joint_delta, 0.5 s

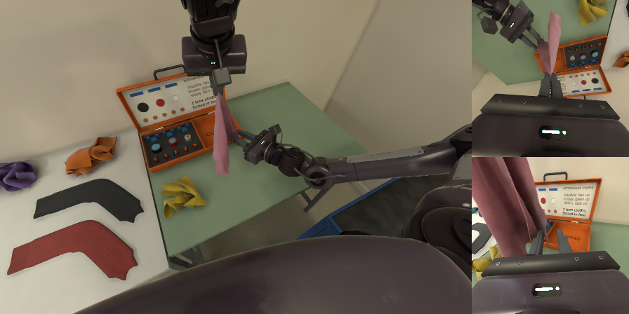R joints 70 70 -118 120 35 -12 -116, 527 -142 177, 82 54 -17, 55 -83 0, 26. L joints 135 -1 -104 83 -75 27 166, 498 -85 386, 34 -5 -94, 17 99 0, 2. Torso joints 739. Base. Head -16 54. Camera 125 -23 640, 56 -16 -82, -27 -96 0

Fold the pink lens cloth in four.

R500499501500499500502474 L500500500500500500501498 B500500500 E500500
